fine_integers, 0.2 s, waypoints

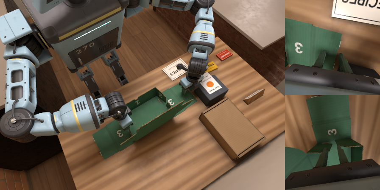R 460 -88 865, 4 1 -100, -100 -1 -4, 30. L 475 294 794, -1 -7 -100, 8 99 -7, 40. Base. Camera 765 -144 1668, -42 23 -88, 58 82 -6
46040,-8825,86544,-22104,21854,-329,2976,47490,29430,79406,-1209,-31345,1078,4031,0,0,0

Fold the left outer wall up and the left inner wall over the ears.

46149,-9115,85349,-22092,22061,-299,3163,47511,28753,79308,-947,-31257,1657,4006,7,6,-1
